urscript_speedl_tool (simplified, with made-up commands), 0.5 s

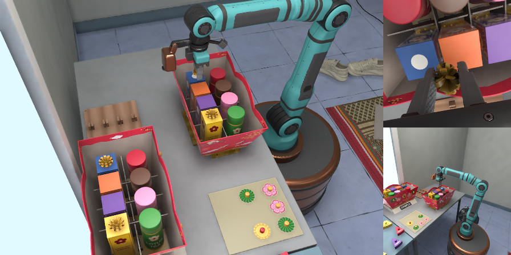R 29 965 1059, 0 100 -1, 27 -1 -96, 28. Base. Camera 1188, 0 77 64, 100 -1 0

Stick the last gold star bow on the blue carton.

speedl(in_tool([0.003, -0.044, 0.029, 0.00, 0.00, 0.00]), a=5)
rq_move(213)
set_base([0.000, 0.000, 0.000])
